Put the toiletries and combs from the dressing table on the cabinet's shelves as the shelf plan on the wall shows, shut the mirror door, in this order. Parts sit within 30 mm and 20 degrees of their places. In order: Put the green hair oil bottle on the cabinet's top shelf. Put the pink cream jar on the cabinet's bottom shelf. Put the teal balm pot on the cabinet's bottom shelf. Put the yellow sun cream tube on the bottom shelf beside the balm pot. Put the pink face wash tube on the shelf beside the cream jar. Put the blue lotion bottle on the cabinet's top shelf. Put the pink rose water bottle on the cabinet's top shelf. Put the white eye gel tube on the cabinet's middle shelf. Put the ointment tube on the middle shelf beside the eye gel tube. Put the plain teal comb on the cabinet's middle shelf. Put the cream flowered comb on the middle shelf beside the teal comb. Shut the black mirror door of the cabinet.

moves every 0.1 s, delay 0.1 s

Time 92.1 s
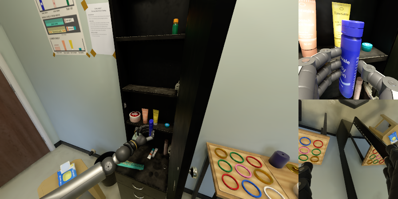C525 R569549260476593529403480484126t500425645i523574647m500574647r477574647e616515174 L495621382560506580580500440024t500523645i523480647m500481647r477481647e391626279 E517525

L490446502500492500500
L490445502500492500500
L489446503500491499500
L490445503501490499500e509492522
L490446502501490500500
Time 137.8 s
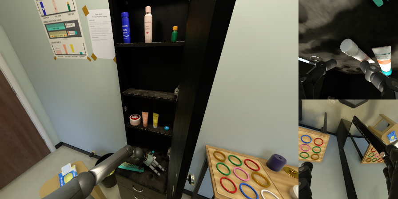C525 R569549260476593529403480484126t500425645i523574647m500574647r477574647e616515174 L504706381552581528449504586041t500530646i523401632m500472647r477397629e423626303 E517525

hold
hold
L495492494500501500500
L492484491501504502500t500501500
L493486494504508504500
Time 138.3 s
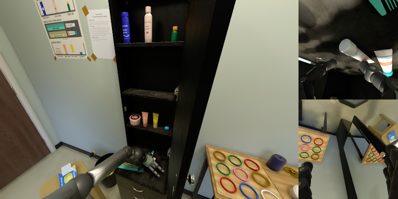C525 R569549260476593529403480484126t500425645i523574647m500574647r477574647e615515174 L503705378552581527449504586040t500529645i523401632m500472647r477397629e421627301 E517525

L497493496506513507500
L499497498507515508500
L500497500507515508500
L499498498507515509500
L499497499507516509500
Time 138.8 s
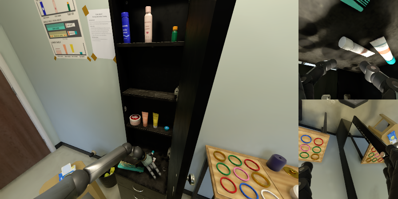C525 R569549260476593529403480484126t500425645i523574647m500574647r477574647e616515174 L501701376548584524470490595040t500530645i523401632m500472647r477397629e418623305 E517525

L499498499507516508500
L499498498506516508500
L500498498506516508500
L500498499506516507500
L499498499505516507500
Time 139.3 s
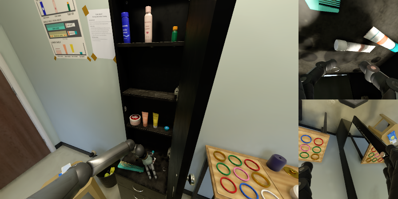C525 R569549260476593529403480484126t500425645i523574647m500574647r477574647e616515174 L501701376541588522502475597040t500530645i523401632m500472647r477397629e419618310 E517525

L499498499505516507500
L500498498505517507500
L500498498505517507500
L499498499505517507500
L499499499504517507500
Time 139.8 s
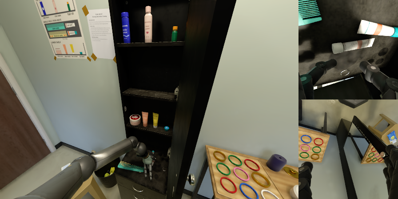C525 R569549260476593529403480484126t500425645i523574647m500574647r477574647e616515174 L501700376536592518535469588040t500530645i523401632m500472647r477397629e422614314 E517525

L499498499504517507500
L500498499504517507500
L499498498503517507500
L500498499503517506500
L499498499503517506500
